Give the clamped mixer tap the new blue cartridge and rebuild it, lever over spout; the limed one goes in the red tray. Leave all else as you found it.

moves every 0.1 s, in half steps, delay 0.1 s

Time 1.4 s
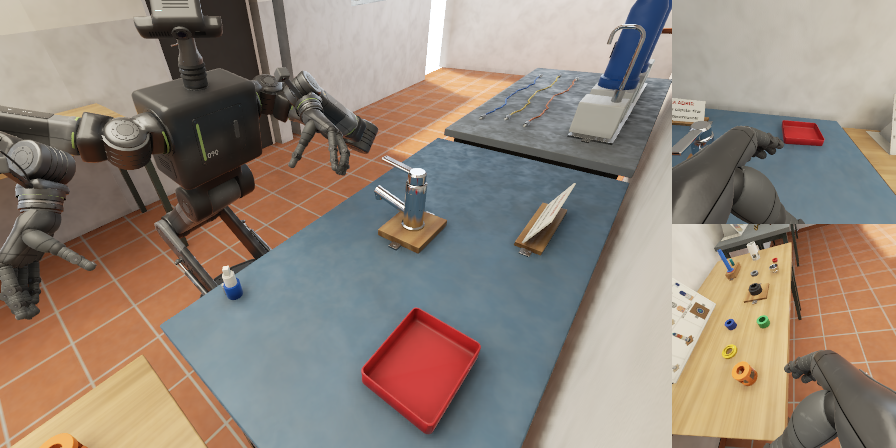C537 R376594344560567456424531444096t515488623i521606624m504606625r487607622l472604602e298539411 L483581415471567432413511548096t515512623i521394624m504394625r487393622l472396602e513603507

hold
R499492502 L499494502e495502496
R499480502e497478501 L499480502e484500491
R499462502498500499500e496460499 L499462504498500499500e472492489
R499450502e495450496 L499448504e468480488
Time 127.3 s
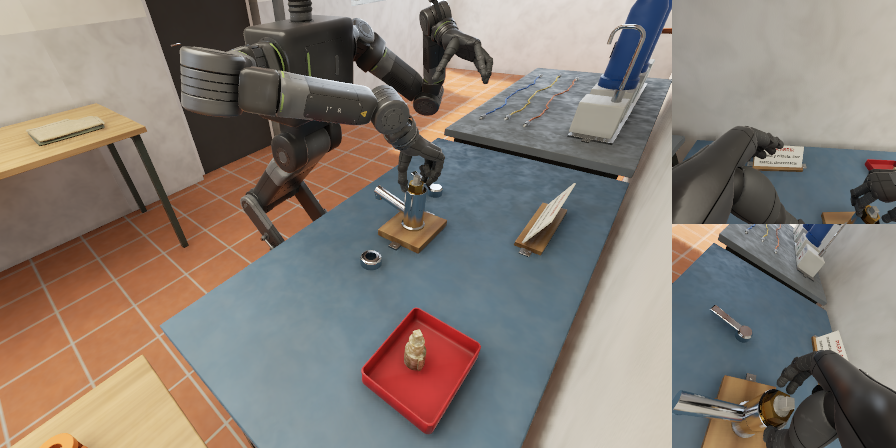C537 R541599420498600500586502550047t515515624i524578625m506577625r490540566l479539560e449531389 L575554474471567432413511548096t515512623i521394624m504394625r487393622l472396602e578593558

R500498500501396498500
R501498503503390499500
R499500502502392501500e593518523
R499500502500404500500
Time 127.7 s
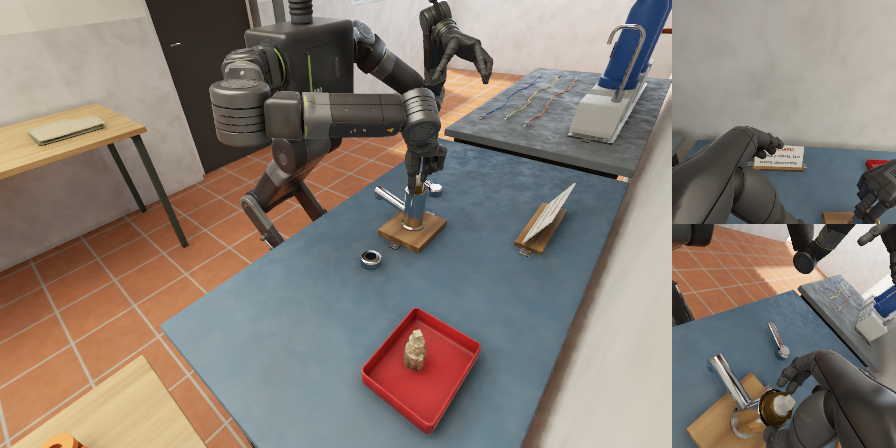C537 R541599420499600500535501594047t515515624i524578625m506577625r490540566l479539560e461542390 L575554474471567432413511548096t515512623i521394624m504394625r487393622l472396602e579593557

R499498502500430500500
R497502501499466502500
hold
hold
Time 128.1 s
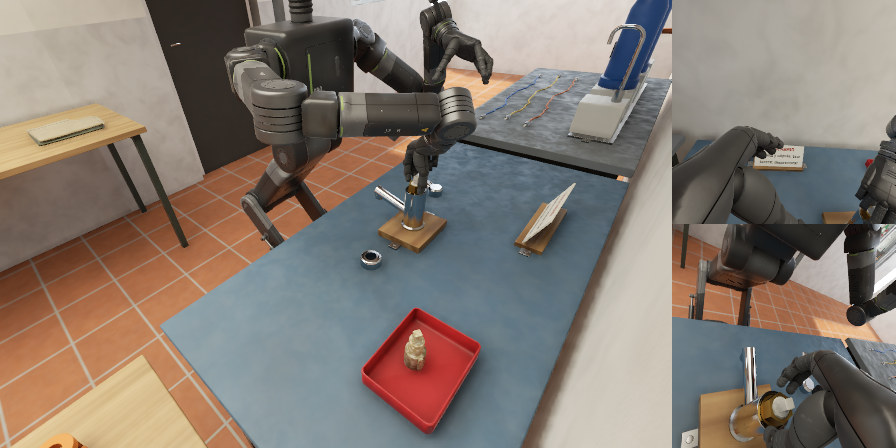C537 R541599420499600500487499599047t515515624i524578625m506577625r490540566l479539560e473544394 L575554474471567432413511548096t515512623i521394624m504394625r487393622l472396602e579593558

hold
Rt500503500i500497500m500498500
Rt500508500i500492500m500492500
Rt500512500i500488500m500488500
R500498500500502500500t500511500i500489500m500489500
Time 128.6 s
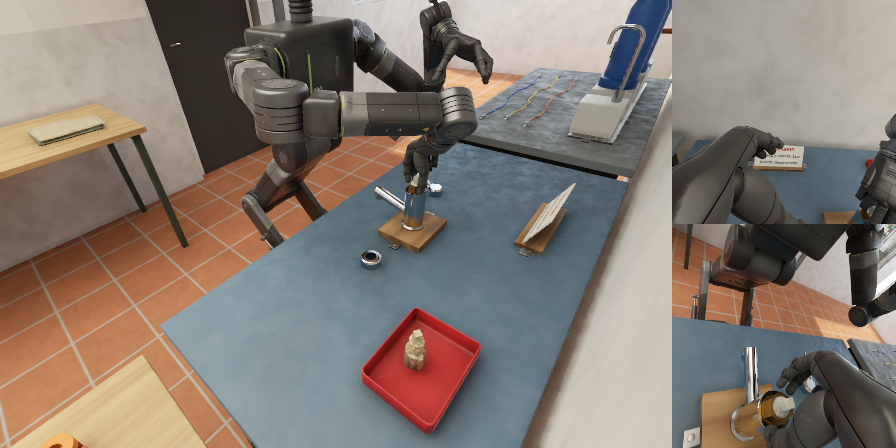C537 R541599420498600500486500599042t515518624i524575625m506575625r490540566l479539560e473544394 L575554474471567432413511548096t515512623i521394624m504394625r487393622l472396602e579593558

R500498500500508500500t500502500i500499500m500499500
R498500499500516500500t501509498i499498499m500498498r500500498l500501498
R498500499498540499500t502519494i498493497m500493496r500500497l501500497e462494486
R497500501498566499500t502523493i498490497m500490496l501501497
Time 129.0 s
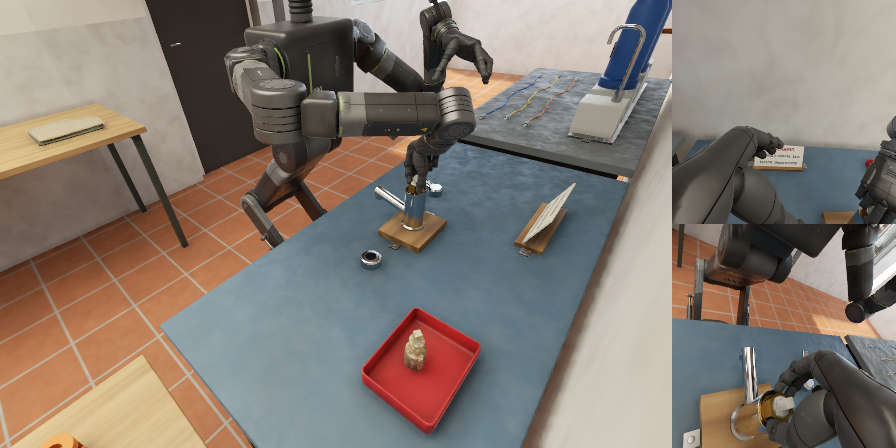C537 R541599420498600500489500599030t515523625i524568626m506569626r490540566l479539560e472544394 L575554474471567432413511548096t515512623i521394624m504394625r487393622l472396602e579593558

R497498501499592497500i499490497m500490496r500500497l501501497e417486476
R497498501499604497500t503523493i499488497m500487496r500500497
R499498502499602497500l500500498e418468487
R499498502500598500500m499487496r500500497l500500498e439458494
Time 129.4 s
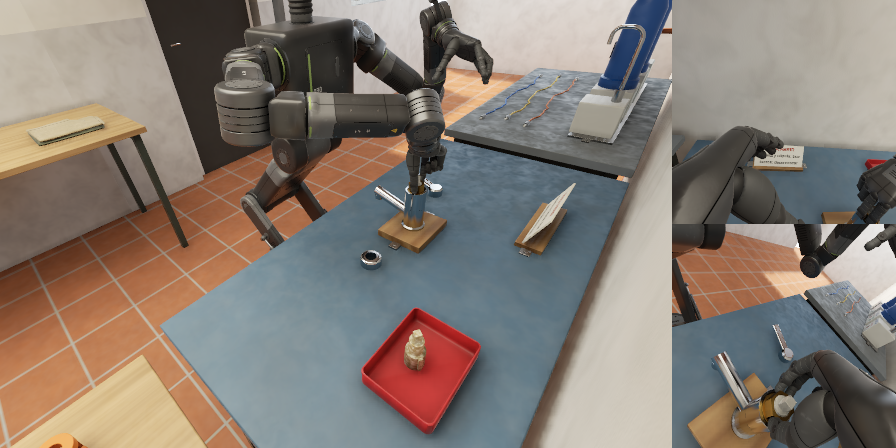C537 R541600420498600499547502588027t514526624i523567625m507568625r490540562l479540555e458541389 L575554474471567432413511548096t515512623i521394624m504394625r487393622l472396602e579593558

R498498499500588500500
R498500499498578499500r500500497l500501498e472452502
R497500501498572499500
R496500501498572499500r500501498l500501498e491478501
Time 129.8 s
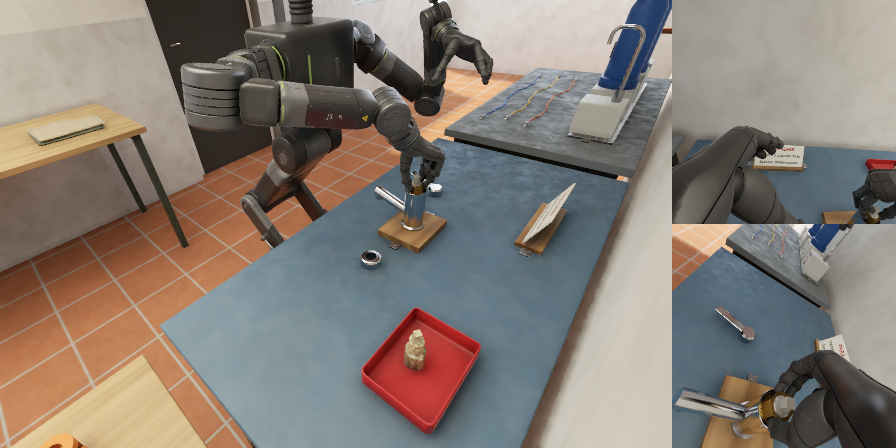C537 R541599420498600500587502549027t514526624i523567625m506568625r490540560l479540553e448533389 L575555474471567432413511548096t515512623i521394624m504394625r487393622l472396602e579593558

R496500501497572501500e497516497 Le501500503
R496500501497576501500
R496500501497582501500r499501499l500501499
R497500501498590499500
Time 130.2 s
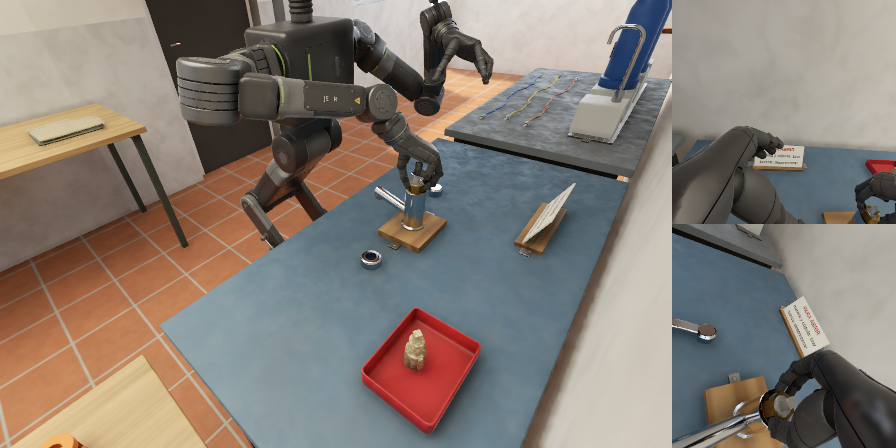C537 R541599420498600500600502495026t514527624i523568625m506569625r491541557l479541551e448532389 L576554474471567432413511548096t515512623i521394624m504394625r487393622l472396602e579593558

R497500501497600501500
R497500501497608501500r500501499
R497502501497614501500e606500524
R496502501497616501500
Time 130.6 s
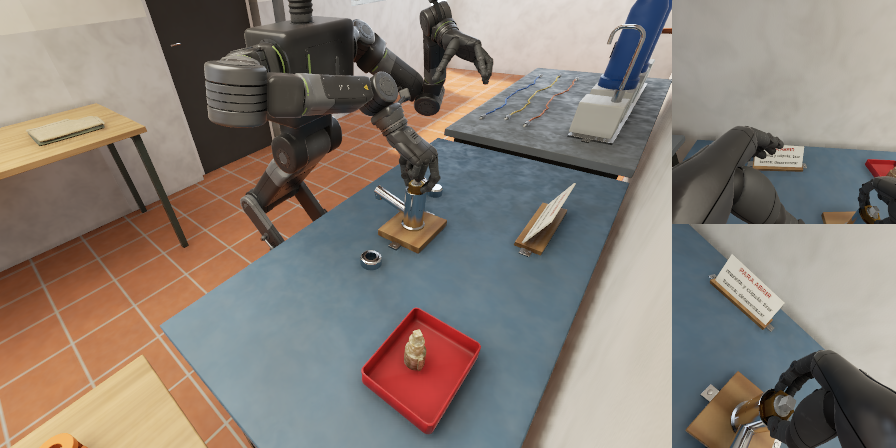C537 R541599420499600501574501433026t515527624i523568625m506569625r490542557l478542551e460534390 L575554474471567432413511548096t515512623i521394624m504394625r487393622l472396602e579593558

R496502501497616503500e605504539
R495502503496618505500e602478548
R497502503496616505500e597446559
R495502503497614503500e584430568
